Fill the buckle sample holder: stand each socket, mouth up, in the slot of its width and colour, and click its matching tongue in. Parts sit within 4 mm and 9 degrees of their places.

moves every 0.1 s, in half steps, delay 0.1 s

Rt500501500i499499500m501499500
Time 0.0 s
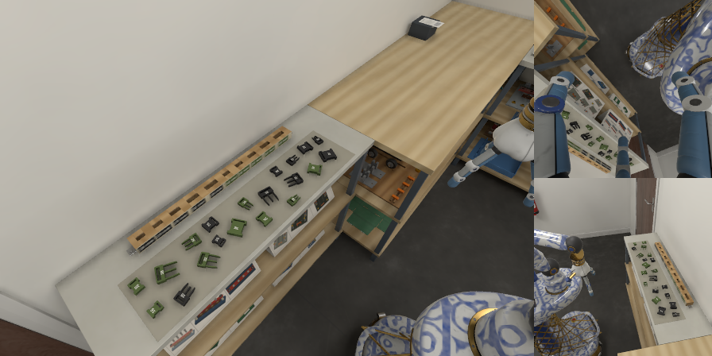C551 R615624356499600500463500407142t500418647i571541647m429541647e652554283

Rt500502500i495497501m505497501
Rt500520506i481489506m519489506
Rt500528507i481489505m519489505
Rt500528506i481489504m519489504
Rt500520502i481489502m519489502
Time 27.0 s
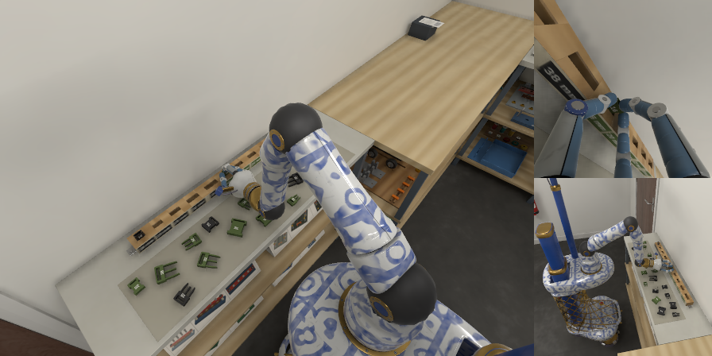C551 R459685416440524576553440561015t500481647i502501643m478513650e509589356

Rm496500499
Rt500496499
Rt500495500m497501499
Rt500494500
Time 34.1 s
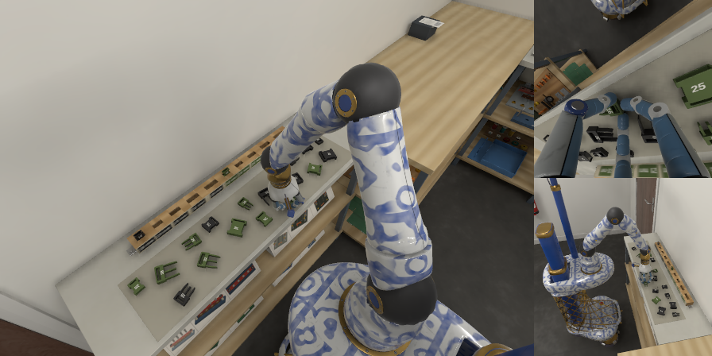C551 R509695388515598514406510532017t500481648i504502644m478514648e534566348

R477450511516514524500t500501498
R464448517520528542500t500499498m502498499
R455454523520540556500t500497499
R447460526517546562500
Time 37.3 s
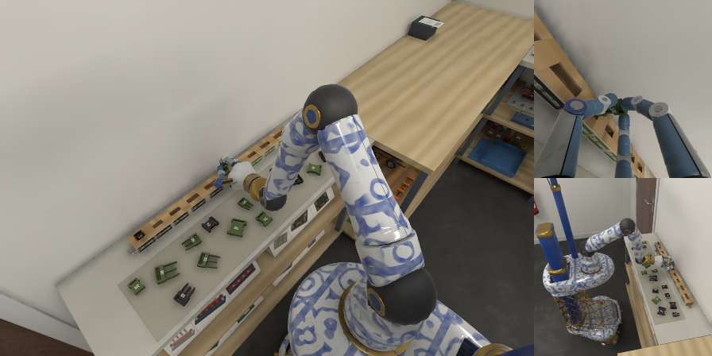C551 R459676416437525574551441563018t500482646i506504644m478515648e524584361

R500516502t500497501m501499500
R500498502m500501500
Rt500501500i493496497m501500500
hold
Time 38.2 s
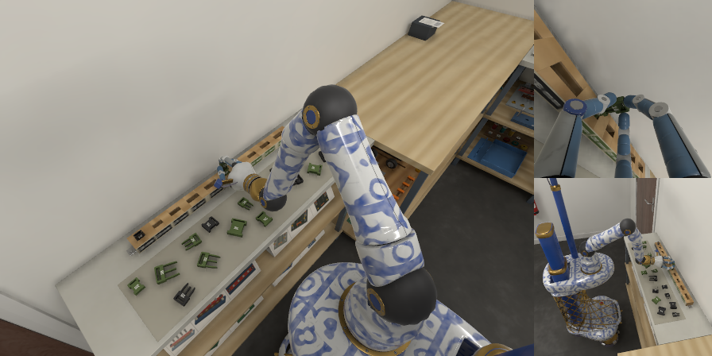C551 R459677416438525574551441563020t500480647i509505647m479514648e524584362

Rm501499500
hold
R500500500
hold
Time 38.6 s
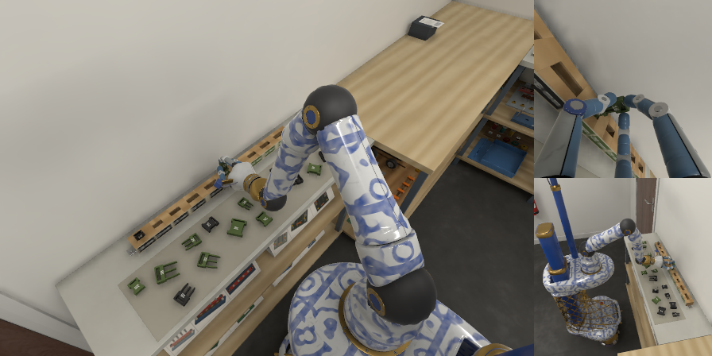C551 R459677416438525574551441563020t500480647i509505648m479514648e524584362

Rt500499499i501500500m496502500
Ri501500500
hold
Ri499500500
hold
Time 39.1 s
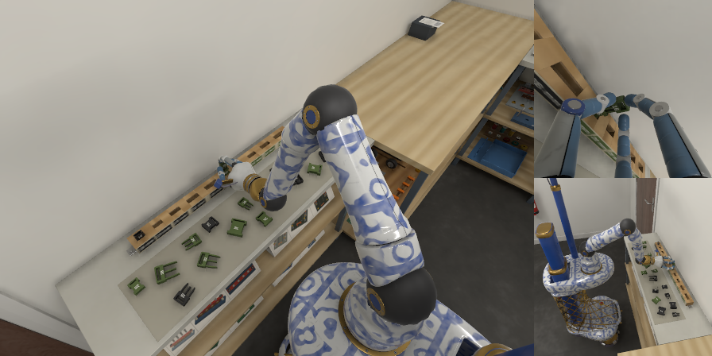C551 R459677416438525574551441563025t500479646i510506648m476516648e524584362

hold
Rm501500500
hold
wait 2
Ri494496497
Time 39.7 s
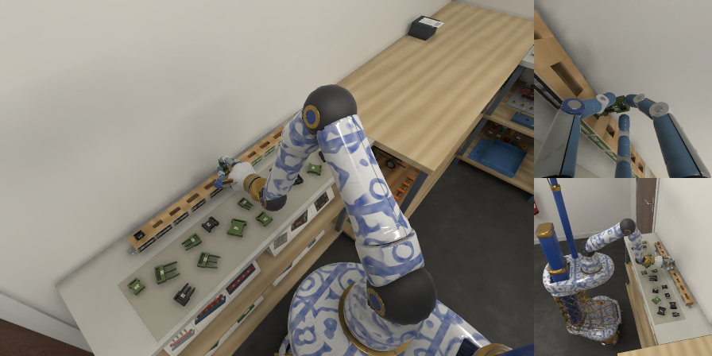C551 R459677416438525574551441563024t500479646i510506649m476516648e524584362

hold
hold
hold
hold
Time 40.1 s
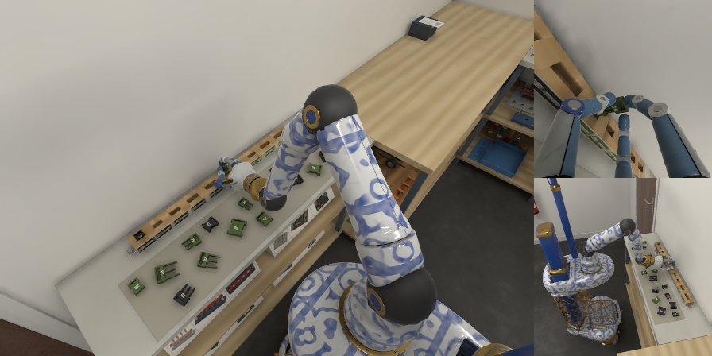C551 R459677416437525574551441563023t500479646i508505648m476516648e524584362

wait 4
R499500504500498500500
R497500507500494500500
R495498507500494500500i496498498
R495498505498494500500
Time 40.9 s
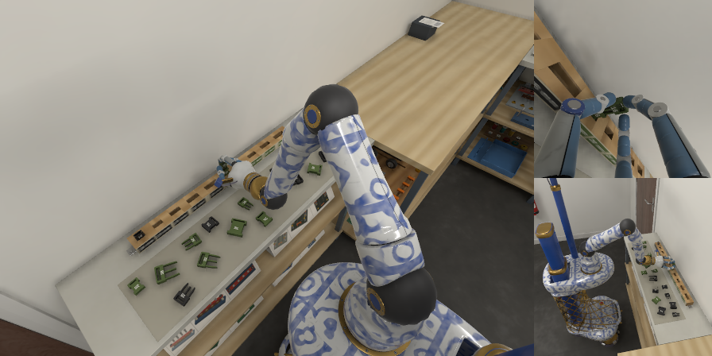C551 R458676417435525572549441564022t500479646i508504647m476516648e525584362

hold
R500500502
hold
hold
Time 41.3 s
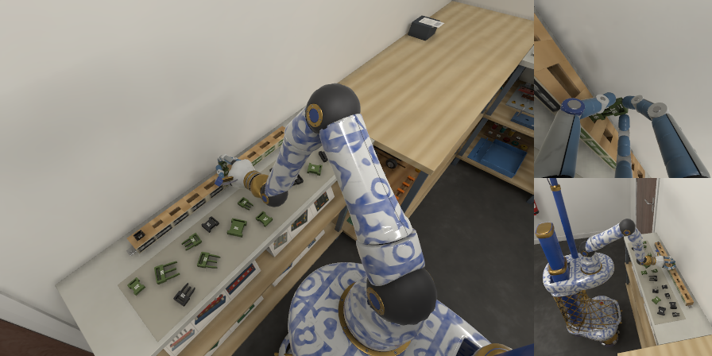C551 R458676417434525571548441565022t500479646i507504647m476516648e526584362

R498498502
R497496505
hold
hold
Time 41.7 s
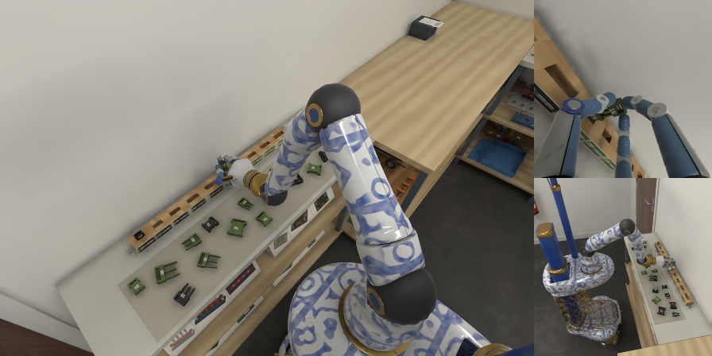C551 R457676418434525571548441565021t500479646i506503646m476516648e526584362

hold
Rt500504501i498499498m504495499
hold
Rt500504501i499499499
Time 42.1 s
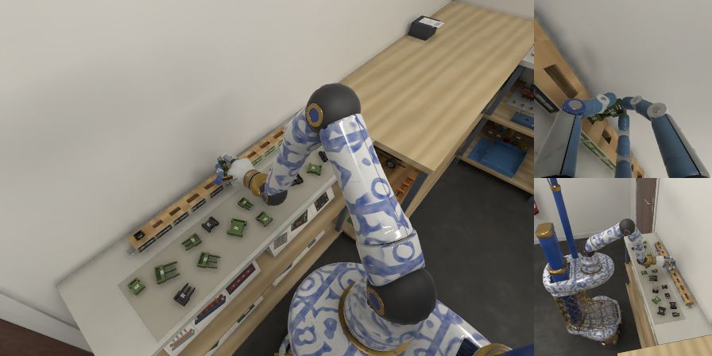C551 R457676418434525571548441565018t500481647i505503646m478514648e526583362

Rt500506499i498499498m504496498
Rt500508498m505494498
Rt500509497i497498498
Rt500510495i496497497m504493497
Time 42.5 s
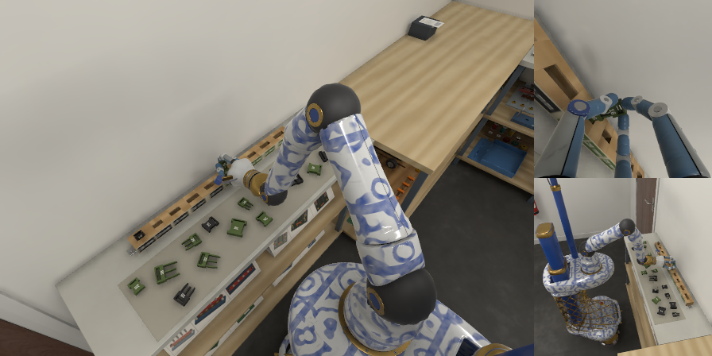C551 R457676418434525571548441565016t500484648i505504645m478514648e526583362

Ri495496496
Rt500508496i495494496m504494498
hold
hold
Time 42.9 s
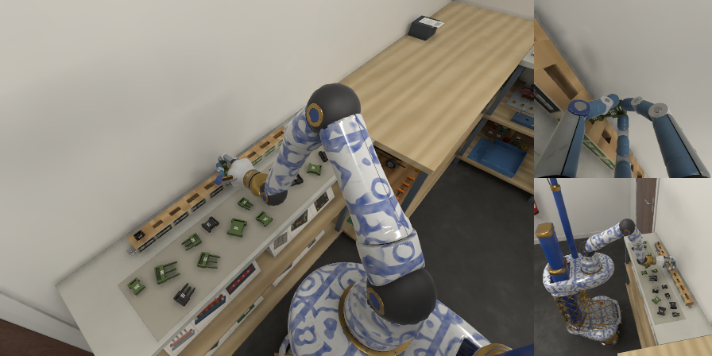C551 R457676418434525571548441565016t500485647i504504644m476514648e526583362

R498494500
R500490500502500500500
R503492495508500503500
R507496491515498506500
R506498489519498507500
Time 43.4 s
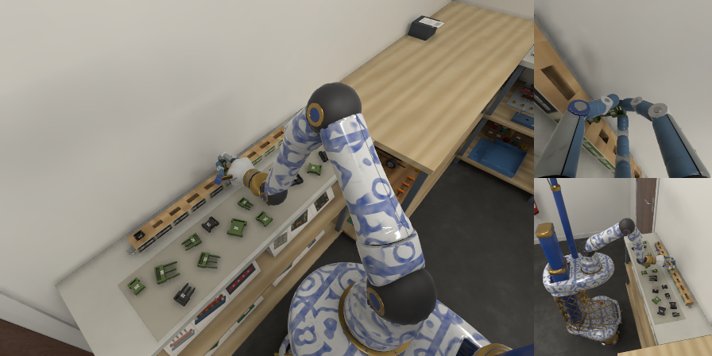C551 R458674417434522572549439563016t500485647i504504644m476514648e525584362

R507500491519498507500
R505500493513500506500
hold
hold
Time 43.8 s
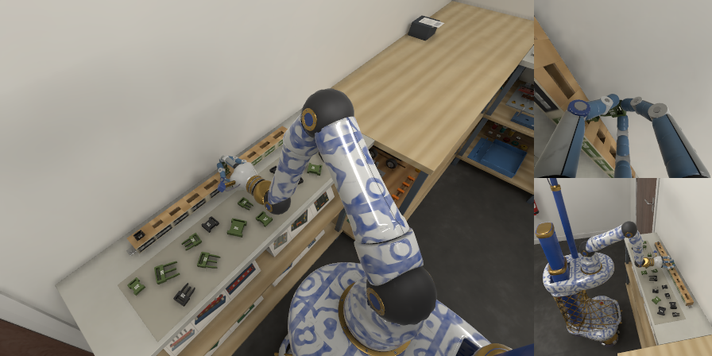C551 R459674416433511573551435557016t500485647i503503644m476514648e524588365

hold
R500500500500500498500
R500502498499504492500
R500502498497504490500
